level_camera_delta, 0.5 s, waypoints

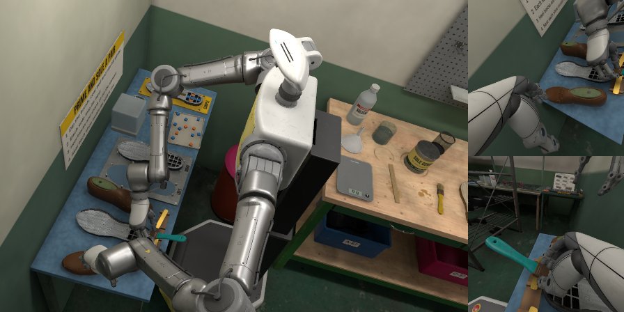R 27 1386 709, 46 88 -11, -28 2 -96, 22, tips 15 31 134, 26 69 135, 8 70 135, -11 46 60. L -99 1237 493, 13 98 -12, 72 -18 -67, 81, tips 11 -2 134, 25 -100 136, 7 -100 136, -11 -100 131. Base. Camera 1439, 18 76 62, 97 -24 0

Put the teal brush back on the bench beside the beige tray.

R504491500500499499485t497541481i497480492m498481491r500499501 L500500501500500500501t500501500i500500500m500500500r500499500 B500500500
